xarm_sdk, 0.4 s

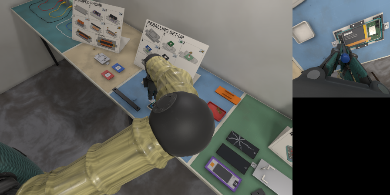R 735 -330 95, 0 0 -100, -81 -58 0, 8. Base. Camera 218 -550 856, 52 26 -81, 44 -90 -1
arm.set_servo_cartesian([734.7, -330.3, 95.3, 179.8, 0.0, -54.4])
arm.set_gripper_position(63)
base.move(0.0, 0.0, 0.0)

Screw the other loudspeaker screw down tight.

arm.set_servo_cartesian([729.9, -347.5, 94.4, 179.8, 0.0, -5.5])
arm.set_gripper_position(51)
base.move(-0.1, 0.0, 0.0)
